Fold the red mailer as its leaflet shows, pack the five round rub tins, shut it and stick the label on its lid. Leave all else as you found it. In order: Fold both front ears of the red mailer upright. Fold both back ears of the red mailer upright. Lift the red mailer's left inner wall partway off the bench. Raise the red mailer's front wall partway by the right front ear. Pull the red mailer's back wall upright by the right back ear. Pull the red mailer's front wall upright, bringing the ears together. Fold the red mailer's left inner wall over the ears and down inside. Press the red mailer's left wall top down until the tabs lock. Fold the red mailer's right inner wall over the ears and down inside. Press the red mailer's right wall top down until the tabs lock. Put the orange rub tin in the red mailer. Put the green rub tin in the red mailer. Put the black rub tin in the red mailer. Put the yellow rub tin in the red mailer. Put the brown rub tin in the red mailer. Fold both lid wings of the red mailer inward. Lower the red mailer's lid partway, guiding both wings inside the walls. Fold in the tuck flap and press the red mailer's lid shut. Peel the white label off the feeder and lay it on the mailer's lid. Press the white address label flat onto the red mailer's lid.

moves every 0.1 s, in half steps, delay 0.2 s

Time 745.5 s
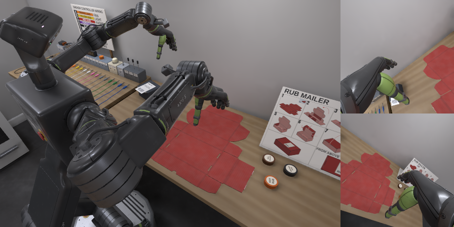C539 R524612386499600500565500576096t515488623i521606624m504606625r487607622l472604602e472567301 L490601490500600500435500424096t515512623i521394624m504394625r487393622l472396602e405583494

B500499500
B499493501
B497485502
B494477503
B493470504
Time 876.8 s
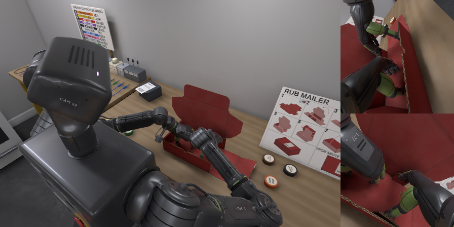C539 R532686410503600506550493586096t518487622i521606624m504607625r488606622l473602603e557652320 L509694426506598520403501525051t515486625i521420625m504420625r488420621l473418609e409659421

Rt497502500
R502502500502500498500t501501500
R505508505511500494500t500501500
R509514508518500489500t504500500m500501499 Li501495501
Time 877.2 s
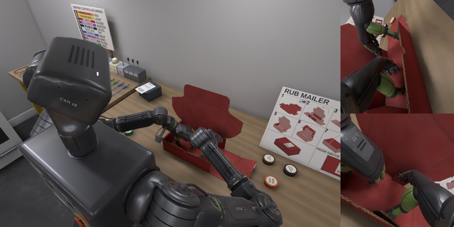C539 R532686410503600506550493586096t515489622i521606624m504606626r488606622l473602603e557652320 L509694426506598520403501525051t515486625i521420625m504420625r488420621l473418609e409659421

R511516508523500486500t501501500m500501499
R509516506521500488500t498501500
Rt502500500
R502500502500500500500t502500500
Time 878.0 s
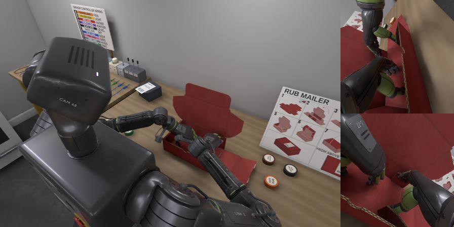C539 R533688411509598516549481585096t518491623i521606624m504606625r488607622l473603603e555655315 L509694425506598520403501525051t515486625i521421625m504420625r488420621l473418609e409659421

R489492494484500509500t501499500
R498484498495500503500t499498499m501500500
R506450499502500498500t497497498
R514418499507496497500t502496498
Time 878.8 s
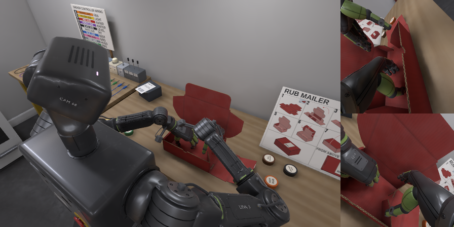C539 R534671408503600507542492590096t517489622i521606624m504607625r488607622l473603603e560647320 L509694426507598520403501525051t515486625i521420626m504420625r488420621l473418609e409659421

R547496464508452499500t502499500
R547498464508452499500t501499500
R547498464508452499500
R547500466506452499500
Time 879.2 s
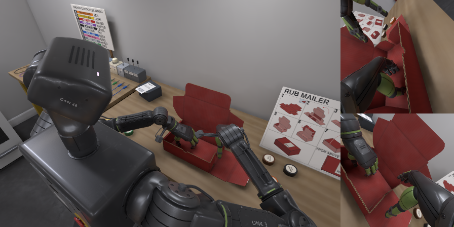C539 R544668401500599514509486599096t515488623i521606624m504607625r488607622l472603603e568639302 L509694426506598520403501525051t515486625i521421626m504420625r488420621l473418609e409659421

R549502468506452499500
R550504471508452499500
R549506475509452498500
R547510476509452498500
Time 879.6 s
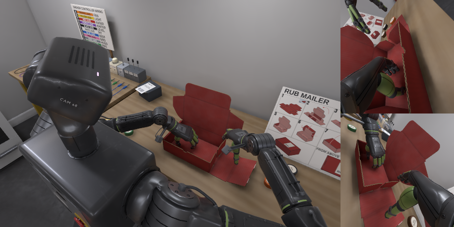C539 R553668394496598518478482596096t515487623i521606624m504607625r488607622l472603603e571630289 L509694425506598520403501525051t515486625i521421626m504420625r488420621l473418609e409659421

R549512479507450495500
R542512483507456495500
R524506492505474497500 Li502494500
hold
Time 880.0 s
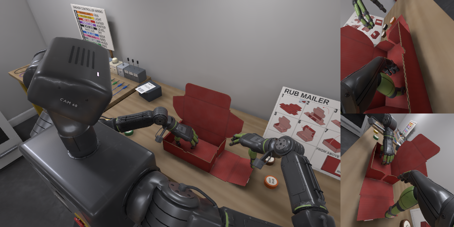C539 R565670389491597522442476578096t515487623i521606624m504607625r488607622l472603603e571630287 L509694425506598520403501525051t515486625i521421626m504420625r488420621l473418609e409659421

R498500500500498500500
hold
Li501494501
hold
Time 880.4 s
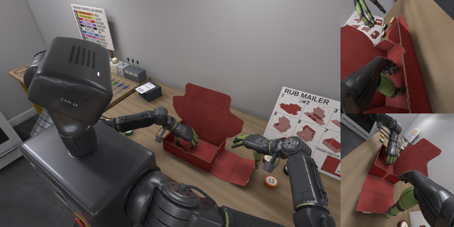C539 R567671388489597523437475573096t515487623i521606624m504607625r488607622l472603603e571631289 L509694426506598520403501525051t515486625i521421625m504420625r488420621l473418609e409659421

hold
R498498502
hold
R498498502
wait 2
R483504525496490489500
R465510548491480480500 Li502493502
R456516559490476478500e502502578
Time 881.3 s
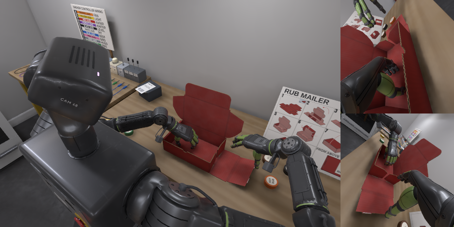C539 R566671388489597523437475573096t515487623i521606624m504607625r488607622l472603603e571631289 L509694425506598520403501525051t515486625i521421625m504420625r488420621l473418609e409659421

R462520552491480480500
R476524532494488487500
R490530512497494493500
R500530502
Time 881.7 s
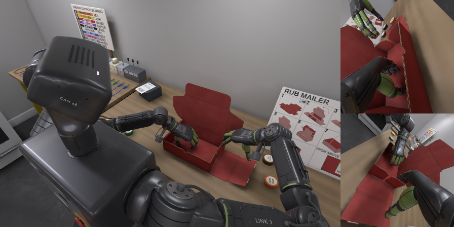C539 R559674398501599516424490564096t515487623i521606624m504607625r488607622l472603603e571632304 L509694426506598520403501525050t515486625i521421626m504420625r488420621l473418609e409659421

R500526500 Li502493500
R500518500m499499501
Rm499496502
R504510501m498494502
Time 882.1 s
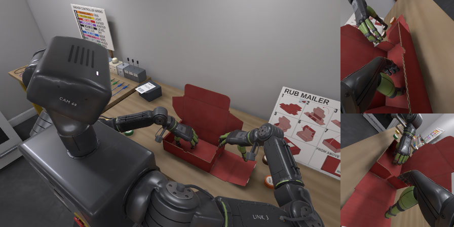C539 R557680400503599516421492561096t515487623i521606624m505610624r488607622l472603603e570634306 L509694426506598520403501525051t515486625i521421626m504420625r488420621l473418609e409659421

Rm498492503 Li501494500
Rt500502501i500497501m498490503r500498500l500498501
R504498499t500512501i500484501m499482501r500488500l500490505
R504484499m499483501l500490505 Li502495501
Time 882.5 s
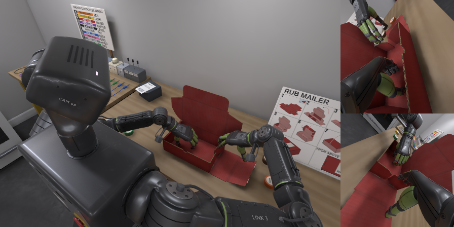C539 R557680400502599517421491561096t515488623i521606624m505612624r488606622l473603603e569635306 L509694426506598520403501525051t515486625i521420625m504420625r488420621l473418609e409659421

R509474498498502500500t500513501i500489500m499487501r500489500l500489504
R510468492500502502500i500489500m500488501r500489500l500489502
R516476479501504506500i500489500m500488500r500489500l500494501
R522488469502504509500t499503498i500496499m500488499r500489500l500496500
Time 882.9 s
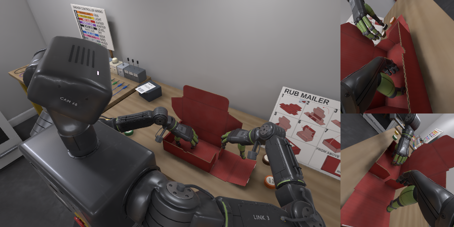C539 R558677400502599516422492562077t515500626i521590625m504594625r488594622l473591608e570634306 L509694426506598520403501525051t515486625i521420625m504420625r488420621l473418609e409659421

R529496463504504511500t499508499i500497499m500495499r500495500l500496500
R529500463504504513500t500510500i500498500m500496500r500496500
R529504465504504513500t500503500i500495500
R526508468504504513500t500501500i500499500m500499500l500501500
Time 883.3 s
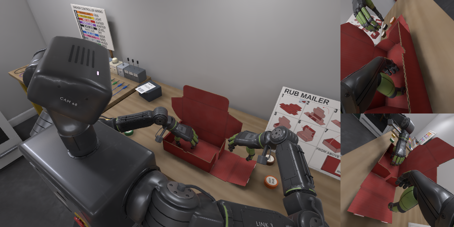C539 R562674394497598518424486563058t515508624i521581625m504581625r488581622l473582610e571633300 L509694426506598520403501525051t515486625i521421625m504420625r488420621l473418609e409659421

R524512472504502511500t500504500i500498500m500499500l500501500
R521518475506502509500t501514499i500495500m500497500
R515522483504502509500t500501500i500500501m500499500
R513526486505500507500t500498500i500503500m500501500
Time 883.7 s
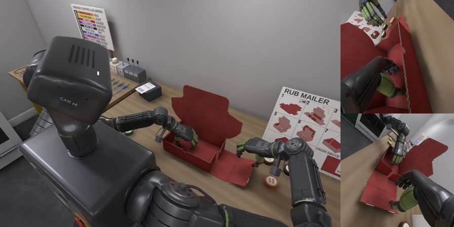C539 R569676386488597522427476565048t515515625i521577625m504578625r488579622l473581610e570633293 L509694426506598520403501525051t515486625i521421625m504420625r488420621l473418609e409659421

R510526492505500507500
R509526494505500505500e498508500
R507526495503500505500
R507526495503500505500
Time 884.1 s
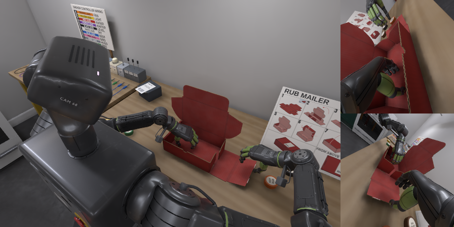C539 R571682383482595526430469564048t515516624i521578625m504578625r488579622l473581610e569636291 L509694425506598520403501525051t515486625i521421625m504420625r488420621l473418609e409659421

R503518496504500503500
R502508498
hold
hold
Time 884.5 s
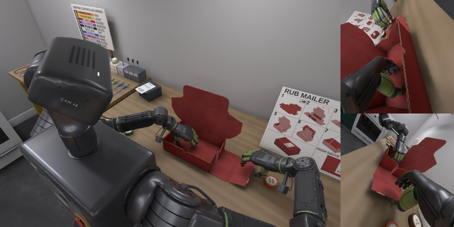C539 R573686383479594528430466563048t515516624i521578625m504579625r488579622l473581610e568638291 L509694425506598520403501525051t515486625i521421625m504420625r488420621l473418609e409659421

R498514502500500502500 Li502493502
R495528503503500505500
R491526506507500507500
R488516508509500508500
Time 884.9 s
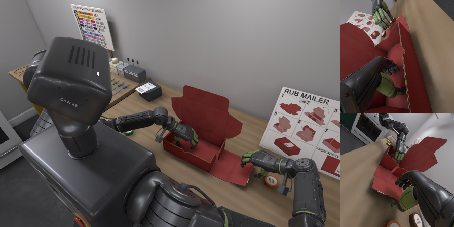C539 R573689382479593529431465563048t515516624i521578625m504579625r488579622l473581610e568639292 L509694425506598520403501525050t515486625i521421626m504420625r488420621l473418609e409659421

R481508513510500510500 Li502493500
R474498518510500512500
R479488514508500512500
R486476510508500510500 Li502493500
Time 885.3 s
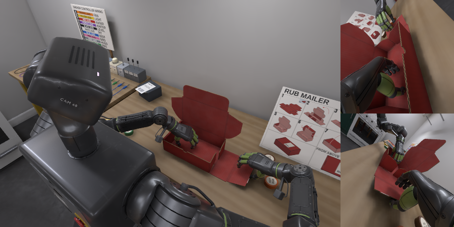C539 R570692384473590534433457561048t515516624i521578625m504579625r488579622l473581610e566643293 L509694425506598520403501525050t515486625i521421626m504420625r488420621l473418609e409659421

R488460508507500507500
R486446510505500505500
R479436514504500503500e510478488
R472432519e514474492
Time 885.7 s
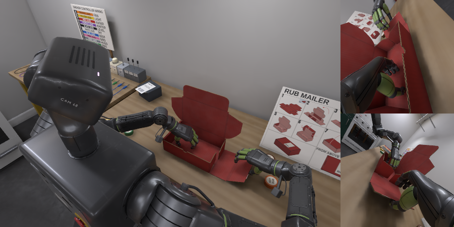C539 R566685387467585540437448558049t515515624i521578625m504579625r488579622l473581610e565644293 L509694426506598520403501525051t515486625i521421625m504420625r488420621l473418609e409659421

R460430527t500501500 Li501493501
R451432536496500497500
R441442544490500490500t500502500
R434456547485500483500t500503500
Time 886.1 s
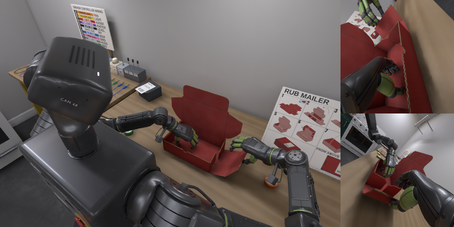C539 R559671392466585540437448557050t515514625i521578625m504579625r488579622l473581610e567640291 L509694425506598520403501525051t515486625i521421625m504420625r488420621l473418609e409659421

R430468550482500478500
R430478550480500478500e513472561
R436488547483500481500e507478562
R443496542486502485500t500503499e502484557
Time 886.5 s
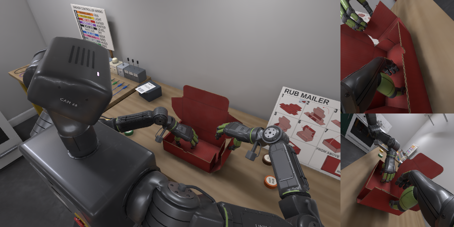C539 R545663401478593529431464563049t515515625i521578625m504579625r488579622l473581610e570635299 L509694425506598520403501525051t515486625i521421625m504420625r488420621l473418609e409659421

R462500528492502490500
R481500513495500495500
R493500503 Li502493500
hold
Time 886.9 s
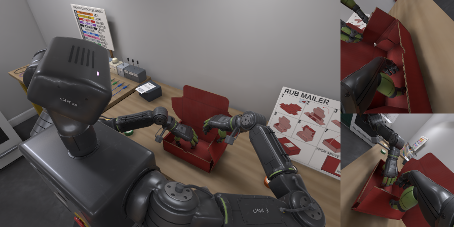C539 R536662408487597521428477566048t515516624i521578625m504579625r488579622l473581610e571631310 L509694425506598520403501525051t515486625i521420625m504420625r488420621l473418609e409659421

Rt500501500
Li502493501
R505498497502500500500t501501501
R535488476504500503500t501500501
R568476452507500507500
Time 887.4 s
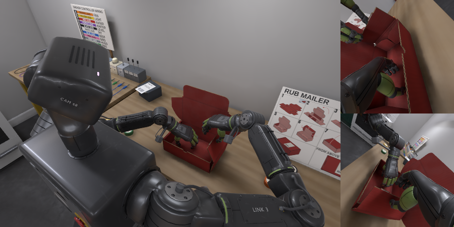C539 R535662408488597520428478566047t515516624i521578625m504579625r488579622l473581610e571631311 L509694426506598520403501525051t515486625i521420625m504420625r488420621l473418609e409659421

R585478438509500508500
R583486434509500504500
R582496432510500500500
R580502429511500498500t500500499 Li502494502
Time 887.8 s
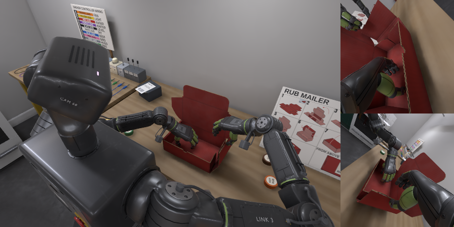C539 R545659401485596524429473565048t515516625i521578625m504579625r488579622l473581610e572630301 L509694426506598520403501525051t515486625i521420625m504420625r488420621l473418609e409659421

R578508429511498498500e496482436
R573508434511498498500t500499500
R544504459
hold
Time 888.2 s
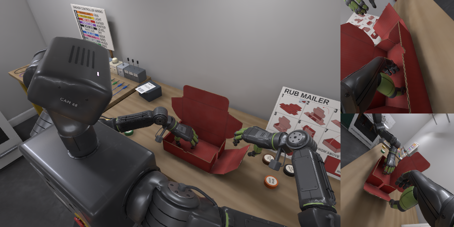C539 R565659385485593533429467562047t515516624i521578625m504579625r488579622l473581610e571627285 L509694426506598520403501525050t515486625i521421626m504420625r488420621l473418609e409659421

R500500502 Li502493500
Li502492500
hold
hold
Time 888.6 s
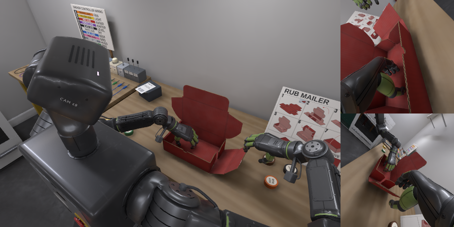C539 R571659380485592535428465560048t515515624i521578625m504579625r488579622l473581610e571626282 L509694425506598520403501525050t515486625i521421626m504420625r488420621l473418609e409659421

R523528484505504507500 Li501493500
R542558471512508512500
R531580477512506512500
R505584495507502507500
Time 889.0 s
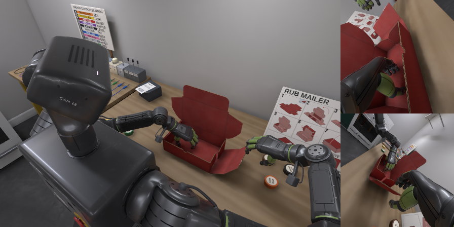C539 R574664378483591538431462561048t515515625i521578625m504579625r488579622l473581610e571626281 L509694426506598520403501525051t515486625i521420625m504420625r488420621l473418609e409659421

R491578506505500505500
R483564513503500505500e491532515 Li502493501
R474532518505498507500e495520513
R467504524508496510500
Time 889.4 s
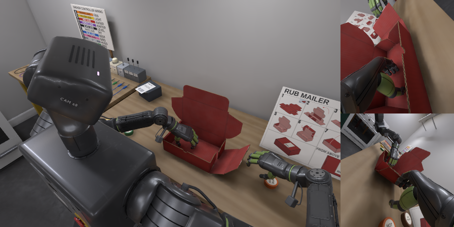C539 R575679376478587544434454560048t515515625i521578625m504579625r488579622l473581610e567635281 L509694425506598520403501525051t515486625i521421625m504420625r488420621l473418609e409659421

R460492531512492512500
R450490540515488519500
R448488541516490521500
R443484542516490521500
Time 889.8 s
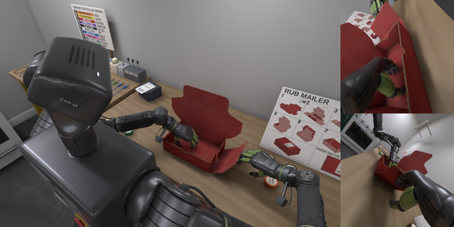C539 R567682382469581549436444553048t515515625i521578625m504579625r488579622l473581610e566639284 L509694425506598521403501525051t515486625i521420625m504420625r488420621l473418609e409659421

R443480542516490521500 Li502494502
R445476543515492519500
R448478539511496516500
R448484537508496512500
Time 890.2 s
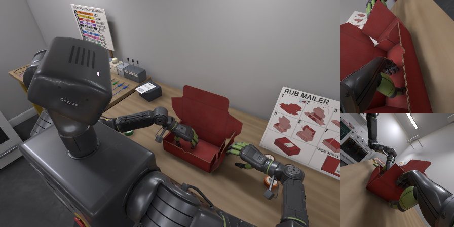C539 R555677391453569555443428540048t515515625i521578625m504578625r488579622l473581610e563647292 L509694425506598520403501525051t515486625i521421626m504420625r488420621l473418609e409659421

R453492534502498502500i500501501
R458500531495500493500 Li502493500
R467508522487500481500i500502501
R477514516483500472500
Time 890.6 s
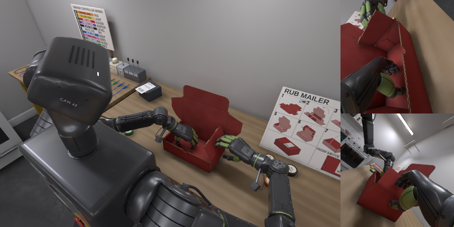C539 R544675399448564556446424537048t515515625i521577625m504579625r488579622l473581610e560652297 L509694425506598520403501525050t515486625i521421626m504420625r488420621l473418609e409659421

R483516513480500468500
R486514510479502470500 Li502493501
R493510507487502481500i501501500
hold
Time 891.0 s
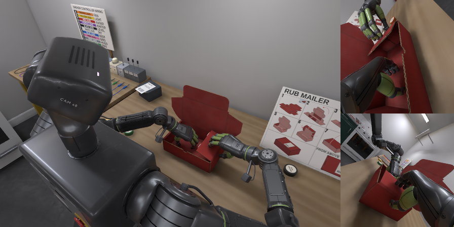C539 R540678402462580547433441545049t515515625i521579626m504579625r488579622l473581610e563648298 L509694425506598520403501525051t515486625i521421625m504420625r488420621l473418609e409659421

Li502493500
Ri500500499
R498504500t500505500i500495499m500495500r500495500l500497500
R498518502495500493500i500495500
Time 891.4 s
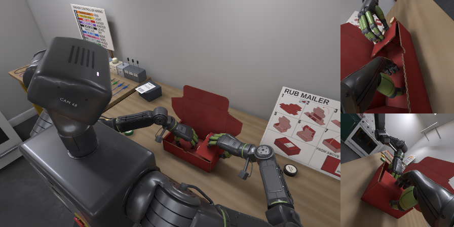C539 R540679402467583544430447548049t515515625i521580626m504579625r488579622l473581610e564646299 L509694426506598520403501525051t515486625i521420625m504420625r488420621l473418609e409659421

R497536504490500486500t500505500m500495500r500495500l500497500
R497546504484500477500t500504500i500501500m500501500r500494500l500497500 Li502494501
R498546502479500472500t500505499i500497500m500499500r500497500l500495500
R498540502477500469500t500506499
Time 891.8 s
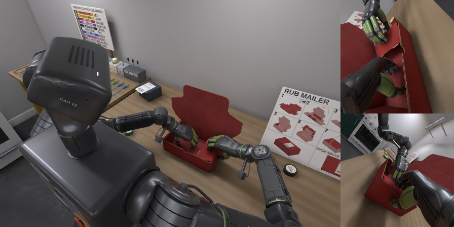C539 R539684402472587540427454550041t515520625i521577626m504575625r488573622l473578610e564646300 L509694426506598520403501525051t515486625i521420625m504420625r488420621l473418609e409659421

R498532502479500470500t500505499i500495500m500496500r500498499l500496500
R500524502480500468500t500505499i500495499m500496499r500497499l500497500
R500516502479500470500t501506499i500494499m500496499r500497499l500497500 Li502495502
R500508502481500472500t501506499i500495499m500496499e510474532
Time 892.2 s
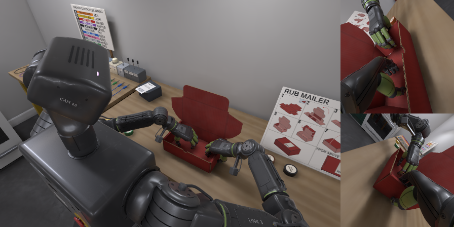C539 R539692402493596526419479555034t515525624i521574626m504574625r488571622l472572610e566642304 L509694426506598520403501525051t515486625i521420625m504420625r488420621l473418609e409659421

R502502500484500477500t500506499i500495500r500498500l500498500
R502498498490500486500t500507499i500495500m500496500r500500501
R504500499t500508499i499493499m500496500r500499500l500498500 Li502494500
Rt500509498i499491498m500494499r500498500l500498500
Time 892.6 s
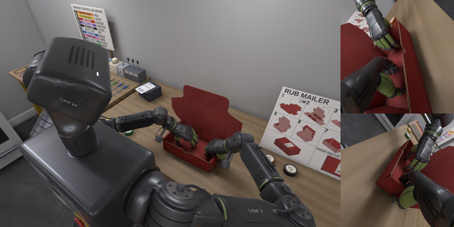C539 R540694402512598513417502556026t516530623i521571625m504571625r488569621l472570610e568638311 L509694426507598520403501525051t515486625i521421626m504420625r488420621l473418609e409659421

R505502497t501510497i500489498m500493498l500497500
Rt501511497 Li501495500
Rt501512496r500498499
Rt501513496i499488497m501493498r500497499 Li501496501
Rt501514495
Rt501515495i499487497m500492498r500498500
